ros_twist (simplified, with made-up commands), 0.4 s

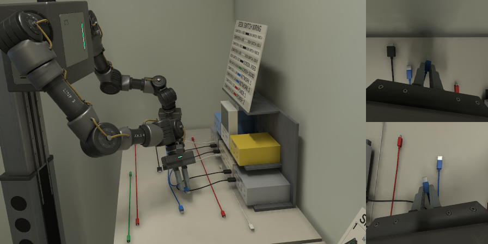R 493 -67 849, 23 -35 -91, -85 -53 0, 13. L 362 611 848, 2 42 -91, 100 -4 0, 13. Base. Camera 650 -1346 1486, -11 95 -29, 99 10 -5

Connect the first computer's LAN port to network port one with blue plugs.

right_twist: {linear: {x: -0.011, y: 0.018, z: 0.020}, angular: {x: 0.00, y: 0.00, z: 0.00}}
right_gripper: {position: 0.000}
left_twist: {linear: {x: -0.002, y: -0.019, z: 0.020}, angular: {x: 0.00, y: 0.00, z: 0.00}}
left_gripper: {position: 0.000}
cmd_vel: {linear: {x: 0.000, y: 0.000}, angular: {z: 0.000}}
